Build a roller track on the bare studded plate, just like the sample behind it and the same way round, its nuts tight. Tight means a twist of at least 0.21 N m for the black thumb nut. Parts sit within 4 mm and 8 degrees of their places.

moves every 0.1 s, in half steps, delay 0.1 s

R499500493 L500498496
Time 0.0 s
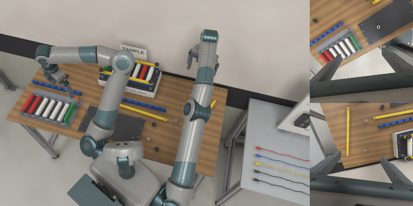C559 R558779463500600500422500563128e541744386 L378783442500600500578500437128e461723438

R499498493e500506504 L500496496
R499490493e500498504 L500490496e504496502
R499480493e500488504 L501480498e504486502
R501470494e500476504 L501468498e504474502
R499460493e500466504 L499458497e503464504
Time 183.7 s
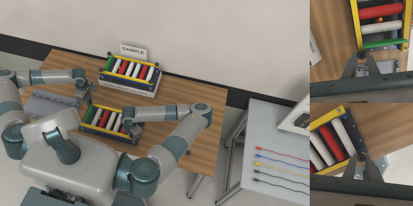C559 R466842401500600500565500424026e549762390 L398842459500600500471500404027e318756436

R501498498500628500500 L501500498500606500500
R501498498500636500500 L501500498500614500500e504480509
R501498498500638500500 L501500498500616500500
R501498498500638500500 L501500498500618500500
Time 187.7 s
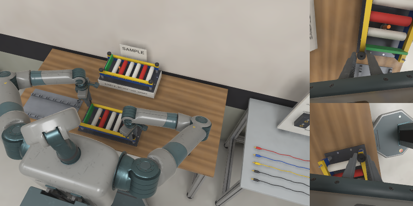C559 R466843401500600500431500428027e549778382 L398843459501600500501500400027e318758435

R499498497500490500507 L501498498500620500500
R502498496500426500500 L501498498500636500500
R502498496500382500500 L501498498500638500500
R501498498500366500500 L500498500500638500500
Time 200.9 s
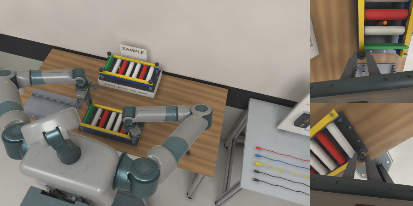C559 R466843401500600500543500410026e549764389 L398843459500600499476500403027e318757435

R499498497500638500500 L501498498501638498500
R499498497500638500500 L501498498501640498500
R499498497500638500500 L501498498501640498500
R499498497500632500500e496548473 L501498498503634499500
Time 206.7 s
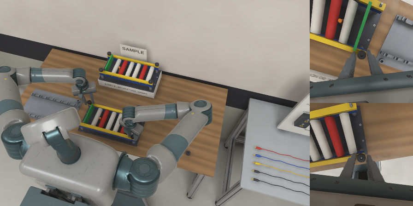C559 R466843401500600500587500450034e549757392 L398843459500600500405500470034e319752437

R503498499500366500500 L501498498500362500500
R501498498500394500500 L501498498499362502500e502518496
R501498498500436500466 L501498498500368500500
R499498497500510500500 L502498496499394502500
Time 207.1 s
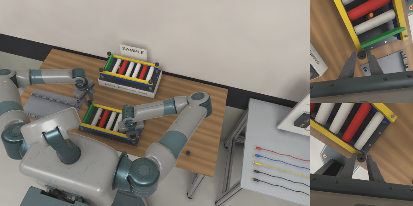C559 R466843401500600500597500525034e546748397 L398843459501600500456500410034e318756436

R501498498499576502500 L502498496500436500466
R499498497499620502500 L502498496500510500500
R501498498499636502500 L501498498502574501500
R501498498500638500500 L501498498502620501500
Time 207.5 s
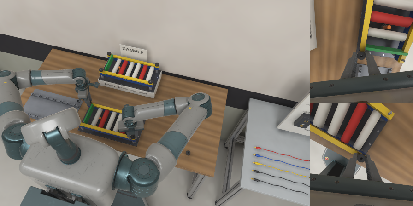C559 R466843401500600500600500501027e547751395 L398843459500600499499499400026e318757435

R501498498500638500500 L501498498500634500500e507474513
R501498498500638500500 L501498498501638498500
R499498497500638500500 L501498498501638498500
R499498497500638500500 L501498498501638498500
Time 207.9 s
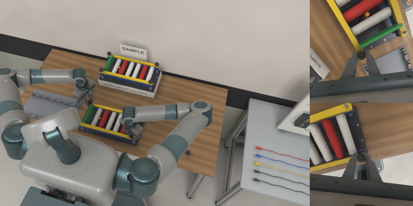C559 R466843401500600500569500427027e549761391 L398843459500600499432500427026e319754437

R499498497500638500500 L501498498501634498500
R499498497500640500500 L501498498501606498500
R499498497500640500500 L503498499501564498510
R499498497500638500500 L503498499501490498508
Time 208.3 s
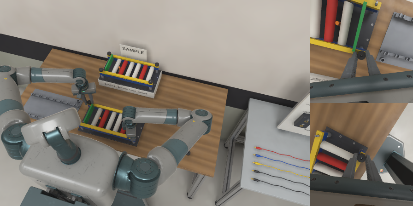C559 R466843401500600500494500400027e549771386 L398843458500600499400500495026e319751438

R501498498500632500500 L501498498501426498500e501506498
R501498498500604500500 L499498497500380500500
R501498498500564500510 L499498497500366500500
R501498498500490500507 L501498498500362500500
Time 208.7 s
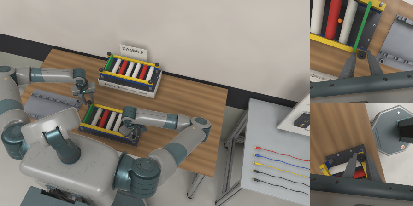C559 R466843401500600500426500433027e548780380 L398843459501600500404500471034e319751437

R500498496500426500500e508464520 L501498498500362500500
R499500497500380500500 L501498498499362502500
R499498497500366500500 L501498498499366502500
R501498498499362502500 L501498498499394502500e505516498
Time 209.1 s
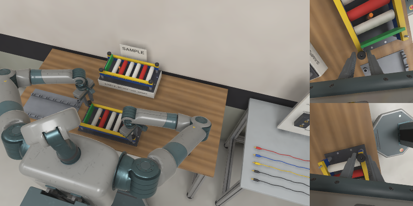C559 R466843401500600500445500417034e549776382 L398843459501600500456500410034e318755436

R502498496499370502500 L501498498500428500500
R502498496499408502500 L502498496500464500500
R502498496500452500500
hold
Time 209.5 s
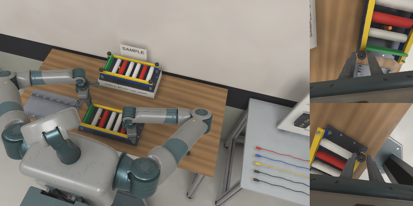C559 R466843401500600500516500401034e550768387 L398843459500600499506499400034e318757435

hold
hold
R501498498502454501500 L499498497502546501466
R501498498502408501500 L499498497502592501500
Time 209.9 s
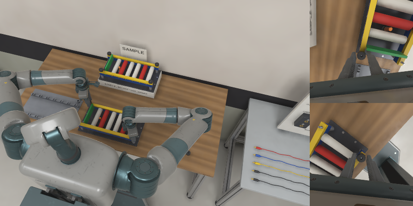C559 R466843401500600500523500403034e549767387 L398843459500600499507499400034e318758435

R501498498502372501500 L501498498500628500500e508480511
R499500497500364500500 L501498498500636500500
R499500497500362500500 L501498498501638498500
R501498498500362500500 L501498498501638498500
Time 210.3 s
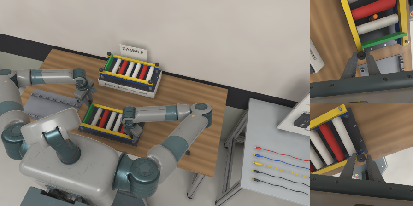C559 R466843401500600500575501434034e549760391 L398843459500600500448500414026e319755436

R503498499500362500500 L500498500501638498500e506476510
R502498496500368500500 L500498500501632498500
R501498498500396500500 L500498500501606498500
R501498498500436500466 L502498501501564498510
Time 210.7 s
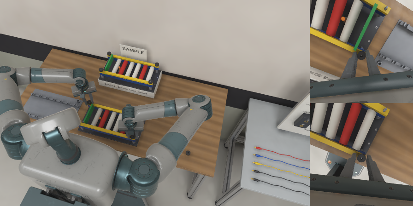C559 R466843401500600500600500509034e547751395 L398843458500600499402500479026e319751438

R501498498500510500500 L502496501501492498508
R501498498499574502500 L501498498500426500500
R501498498500620500500 L502498496500380500500
R501498498500636500500e513548475 L502498496500364500500e499516497
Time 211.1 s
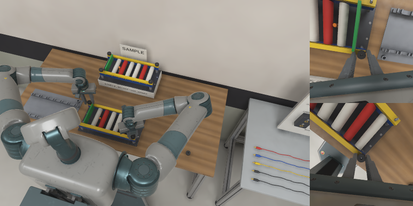C559 R466843401500600500598500519027e547750396 L398843459501600499401501490034e319751438

R501498498500638500500 L502498496500362500500
R501498498500638500500 L499496497499362502500
R501498498500638500500 L499498497499362502500
R501498498500638500500 L499498497499366502500
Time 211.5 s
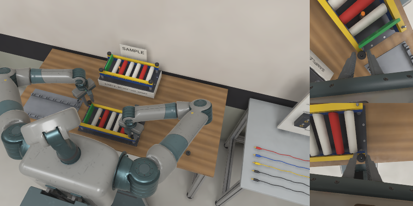C559 R466843401500600500582500443027e549758392 L398843459501600500439500421034e318754436

R501500498500638500500 L501498498502394501500
R499500497500638500500 L502498496500436500466
R499500497500638500500 L502498496500510500500
R499500497500638500500 L501498498500576500500
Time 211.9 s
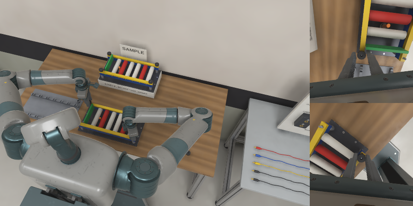C559 R466843401500600500514500401026e550768387 L398843459500600500500500400033e318757435

R499500497500638500500 L501498498500620500500e508480511
R499498497500634500500 L501498498500634500500
R499498497500606500500 L501498498500638500500
R499498497500564500510 L501498498500638500500
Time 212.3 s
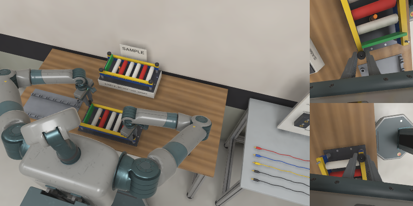C559 R466843401500600500438500422026e549778381 L398843459500600499448500414026e318755436

R499498497500494500508e503490506 L501498498501638498500e508478511
R499498497500432500500 L501498498501632498500
R501500498500392500500 L501498498501606498500
R501500498499376502500 L503498499501564498510
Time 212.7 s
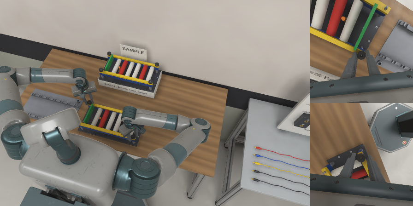C559 R466843401500600500428500430036e548779381 L398843459500600499402500478026e319751438

R501500498499374502500 L503498499500492500508
R501498498500372500500 L503498499500426500500
R502498496500374500500 L499498497500380500500
R502496496500374500500 L499498497502364501500e497518494
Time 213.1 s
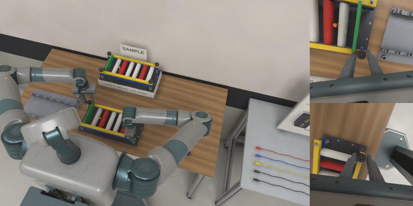C559 R466843401500600500494500400034e549770386 L398843459500600499401500489034e319751438

R501498498500374500500 L500498496502362501500
R501498498502372501500 L501498498500362500500
R501498498501372503500 L501498498500362500500
R502498496499374502500e493442526 L501498498500368500500
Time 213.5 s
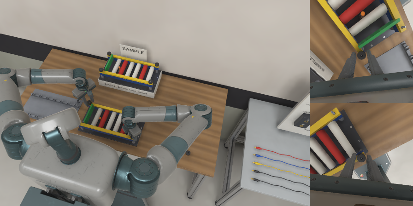C559 R466843401500600500564500423034e549762390 L398843459500600500439500421034e319754436

R499498497500374500500 L502498496500396500500
R501498498500380500500 L502498496500436500466
R501498498500412500500 L499498497500508500500e504494505
R501498498500460500466 L501498498500574500500e504482509
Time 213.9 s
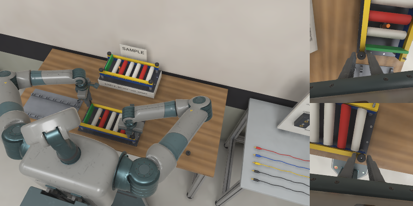C559 R466843401500600500599500487034e547753395 L398843459501600500499500400033e318758435

R502498496500528500500 L501498498500620500500
R501498498500586500500 L501498498502636501500
R501498498499622502500 L501498498502638501500
R501498498500636500500 L501498498502638501500
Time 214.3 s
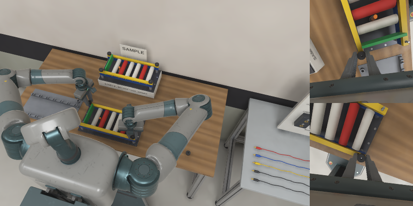C559 R466843401500600500599500487026e547753395 L398843459500600499448500414026e318755436

R501498498500638500500 L500498500501638498500
R501498498500638500500 L500498500501634498500e506476510
R501498498500638500500 L500498500501606498500
R501498498500638500500 L502498501503564499510
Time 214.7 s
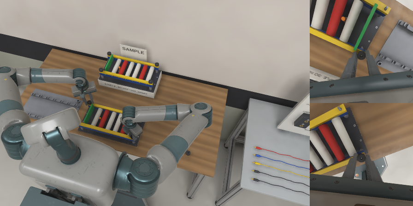C559 R466843401500600500559500419026e549762390 L398843458500600499402500479026e319752437

R501498498500638500500 L502498501502490501508
R501498498500632500500 L501498498500426500500
R502498496500600500500 L500498496500380500500
R502498496500562500500 L500496496500366500500
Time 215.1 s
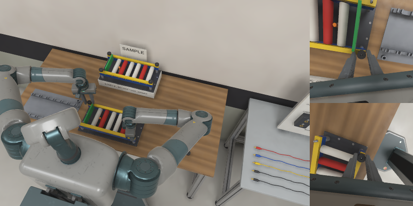C559 R466843401500600500483500401026e550772385 L398844459500600500401500489034e319751438

R499498497500528500500 L500498496500362500500
R499498497 L501498498500362500500e500516496
L501498498499362502500
L501498498499366502500
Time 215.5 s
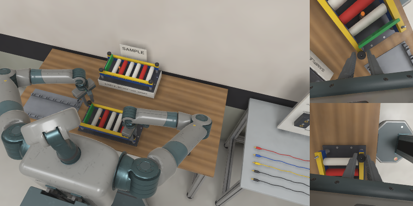C559 R466843401500600500457500409027e549775383 L398843459501600500439500421034e318755436

L501498498500394500500
L499500497500428500500
L501498498502464501500
hold
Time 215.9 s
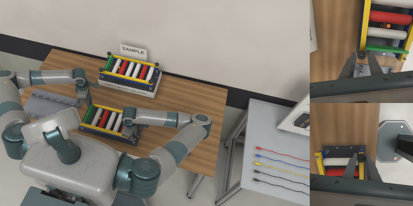C559 R466843401500600500457500410026e549775383 L398843459501600500501500400034e318757435

hold
hold
hold
R499498497500510500500 L499498497500546500466
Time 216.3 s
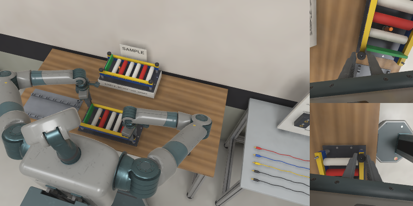C559 R466843401500600500457500410026e549775383 L398844459500600500507500400034e318758435

R499498497500518500500 L499498497500592500500
R499498497500526500500 L499496497500628500500
R501498498500528500500 L501496498500632500500e508478511
R502498496500524500500 L500496500500608500500
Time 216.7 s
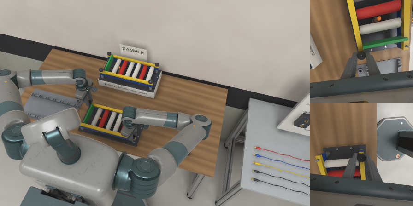C559 R466843401500600500449500414027e549776383 L398844459500600500457500410027e318756436

R502498496500518500500 L500496500500578500500
R502498496500512500500 L500496500500556500500
R499498497500510500500 L500496500500548500500
R499498497500510500500 L500496500500546500500
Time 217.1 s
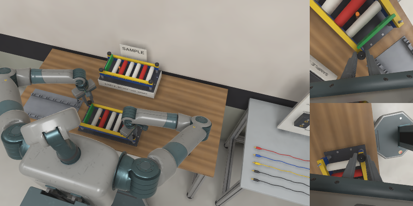C559 R466843401500600500440500420027e549777382 L398844458500600499420500440027e319753437

R499498497500510500500 L500496500500550500500
R499498497500516500500 L500496500502576501500e507486508
R502498496500520500500 L500496500503600499500
R502498496500526500500 L502496501503594499500
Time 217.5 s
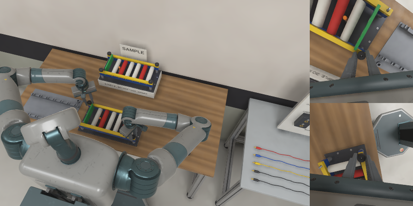C559 R466843401500600500435500424027e549778381 L398844458500600499404500472027e319752437

R502498496500528500500 L502496501501560498510
R499498497500528500500 L502496501500490500508
R499498497499526502500 L503496499500426500500
R499498497499526502500 L502498496500382500500e500516496
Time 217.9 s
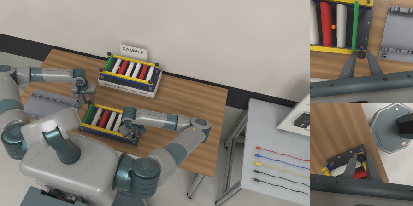C559 R466843401500600500424500435027e548780380 L398843459500600499400500497035e319750438

R501498498500524500500 L499498497502372501500
R501498498500518500500 L499498497502406501500
R501498498500496500500 L502498496500526500500
R499498497 L502498496
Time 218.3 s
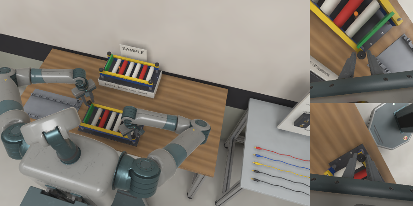C559 R466843401500600500417500444027e548781379 L398843459500600500422500438035e319753437

hold
hold
hold
L501498498502546501466
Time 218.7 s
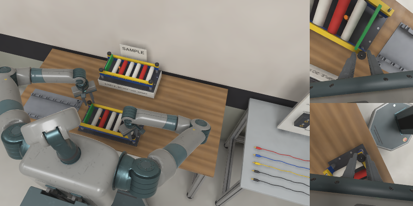C559 R466843401500600500419500441026e548781379 L398843459500600499407500463035e319752437

L501498498502586501500
L501496498502592501500
L503496499500558500507
L503496499500488500500
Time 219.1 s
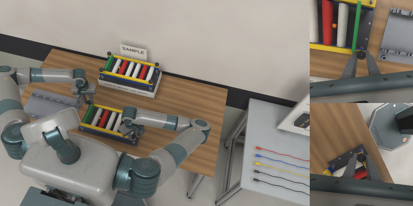C559 R466843401500600500420500441026e548781379 L398844459500600500400500503027e319751438

L501498498500424500500
L499498497500380500500e500516496
L499500497500364500500
L501498498502362501500
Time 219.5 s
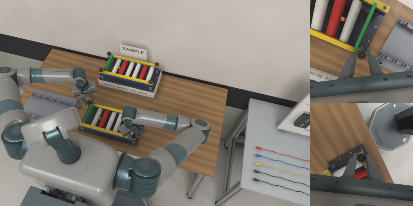C559 R466843401500600500420500440026e548781379 L398843459500600499407500462034e319752437

L499498497502362501500
L500498496502362501500e503522495
L499498497500368500500
L499498497500394500500
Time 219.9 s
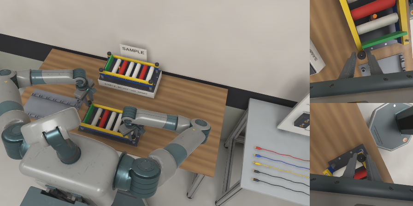C559 R466843401500600500420500440026e548781379 L398843459500600500465500407034e318756436

L499498497500436500466
L499498497500504500500
L499498497500566500500
L499498497500608500500e506480510
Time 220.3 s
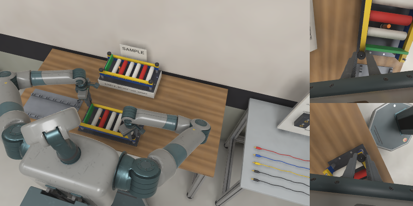C559 R466843401500600500420500440026e548781379 L398843459500600500493500400027e318758435

L499498497500624500500
L501498498500626500500
L501498498500626500500
L502496496500626500500
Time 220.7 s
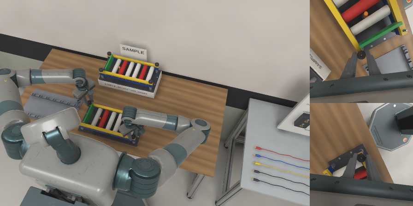C559 R466843401500600500420500440026e548781380 L398843459500600500430500428027e318755436

L501496498500620500500e506480510
L501496498500588500500
L501496498500550500500
hold
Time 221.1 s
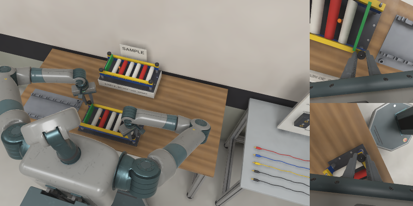C559 R466843401500600500420500440026e548781380 L398843459500600500401500483027e319752437

hold
hold
R499498497500500500510 L502498496501502498510
hold
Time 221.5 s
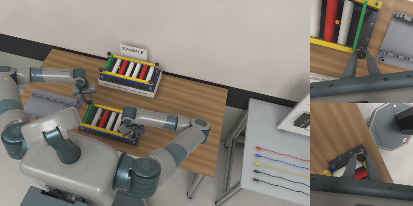C559 R466843401500600500420500440026e548781380 L398843459500600500401500487026e319751438

hold
L499498497
hold
hold
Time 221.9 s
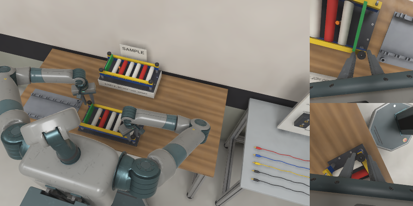C559 R466843401500600500420500440036e548781380 L398843459501600500401501487037e319751437

R502496496 L501494498
R502484496 L501478498
R501472498 L501462498
R501464498 L501450498
R501464498 L501452498
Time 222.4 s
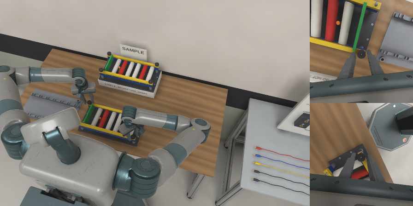C559 R466841401500600500420500440036e548780380 L398841459500600500401501488037e318750437

R501474498 L501466498
hold
hold
hold
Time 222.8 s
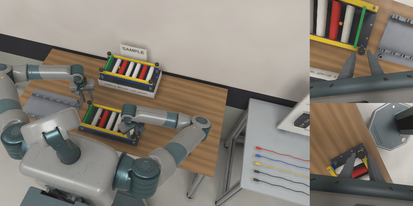C559 R466837401500600500420500440036e548778382 L398835459501600500401501487037e317747437

B500501500
B500509500
B500523500
L496498498 B501539499
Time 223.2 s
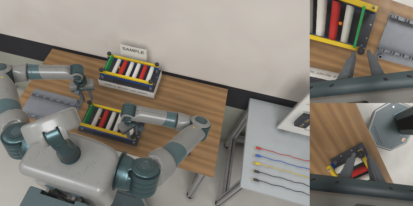C559 R465837401500600500420500440036e547778382 L397834459500600500401500487037e316747438

R491498500500500500500 B501550499
B501553499
L496500500500500500500 B501549500
R505498496 L505496496 B501537500
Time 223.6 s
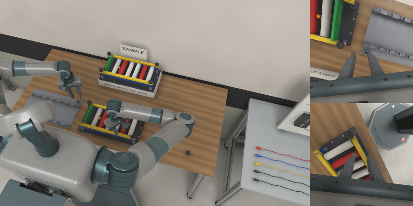C559 R445837408500600500420500440036e530778387 L377835466501600500401501488037e299747443

B500520500
hold
hold
hold
